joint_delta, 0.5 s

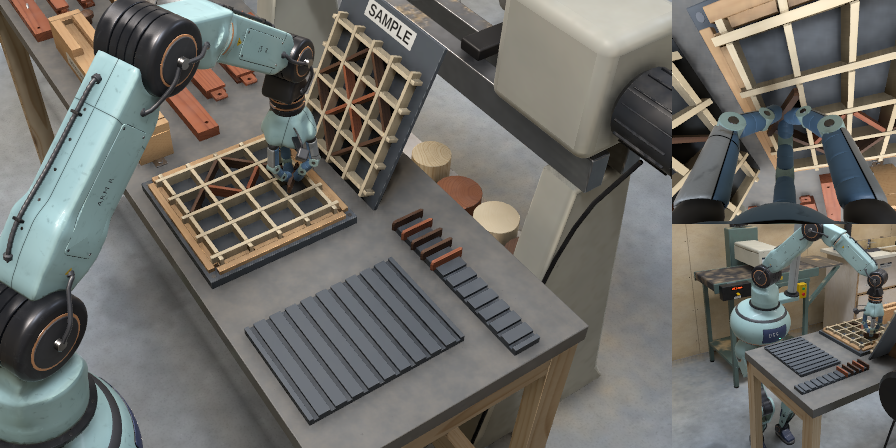R joints -25 34 86 -5 52 -107, 491 233 62, 0 0 -100, -70 72 0, 1, tips 0 -11 146, 5 5 145, -5 5 145. Torso joints 244. Base. Camera -65 -781 1092, 38 59 -71, 84 -55 -1

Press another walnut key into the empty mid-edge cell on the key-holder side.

R494503500478498512531t500527482i472481474m529481472 B500500500
